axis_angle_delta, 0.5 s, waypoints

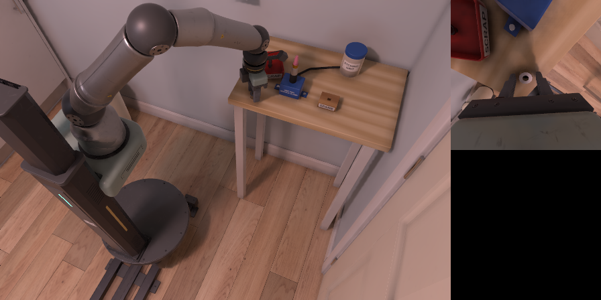R 376 -385 19, 0 0 -100, -77 -63 0, 42. Base. Camera -360 -642 890, 48 25 -84, 40 -92 -5

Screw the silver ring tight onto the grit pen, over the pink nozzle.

position: 0.0 0.0 -0.5; rotation: -0.75 -0.65 -0.11 0.1; gripper: 0.2
